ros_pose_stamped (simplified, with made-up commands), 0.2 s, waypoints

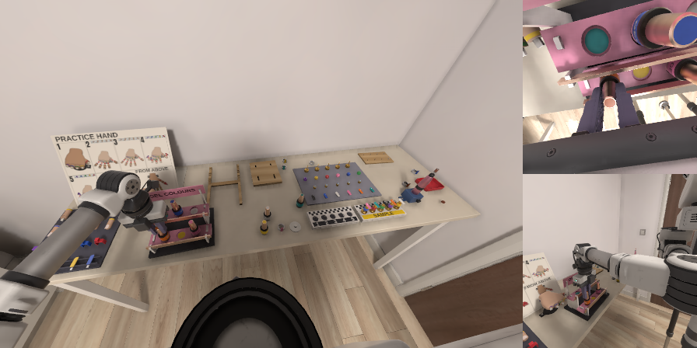R 581 269 93, 0 -1 -100, 3 -100 1, 17. Base. Head -10 45. Camera 250 -14 629, 70 -12 -71, -17 -98 0
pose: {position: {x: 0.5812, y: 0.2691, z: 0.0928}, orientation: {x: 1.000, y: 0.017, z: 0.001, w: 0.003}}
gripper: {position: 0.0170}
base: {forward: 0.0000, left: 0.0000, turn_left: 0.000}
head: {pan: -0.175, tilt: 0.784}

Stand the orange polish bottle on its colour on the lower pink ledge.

pose: {position: {x: 0.5811, y: 0.2691, z: 0.0918}, orientation: {x: 1.000, y: 0.017, z: 0.001, w: 0.004}}
gripper: {position: 0.0320}
base: {forward: 0.0001, left: -0.0002, turn_left: 0.000}
